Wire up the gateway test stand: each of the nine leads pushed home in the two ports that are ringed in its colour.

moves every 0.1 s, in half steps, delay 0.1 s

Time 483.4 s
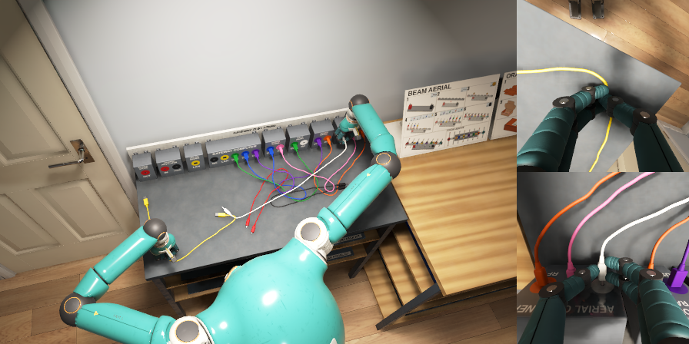C559 R596830492498600506405500470006t500487646i512510647m488510646e606763415 L424844368499600500420499440000t500502645i512500646m488500646e380786309

Ri500481491
Rt500520490
R497500508t500524487i500478489m500482491
R496500512t500529483i500474486m500478489
R493500517t500530482i500473485m500477488
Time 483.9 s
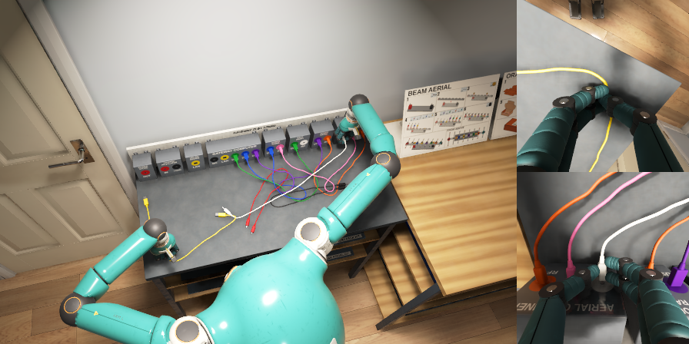C559 R596830492498600507405500469006t500487645i512510647m488510646e606763415 L424844369499600500420499440000t500502645i512500646m488500646e380786309

R493500521
R493500521
R493500521t500530481i500474486
hold
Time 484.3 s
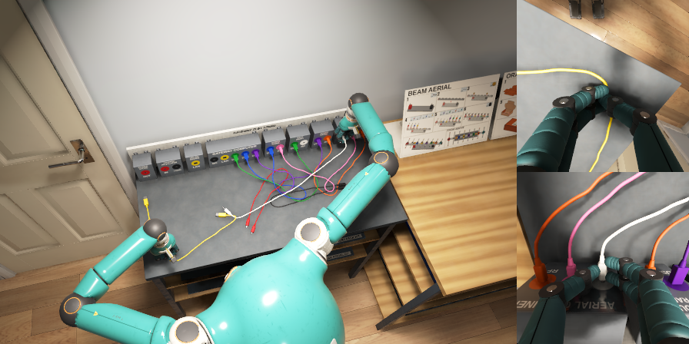C559 R596829493499600506405500470005t500488645i512510647m488510646e605764417 L424844368499600500420500440000t500502645i512500646m488500646e380786309

hold
hold
R491500519
R489500521
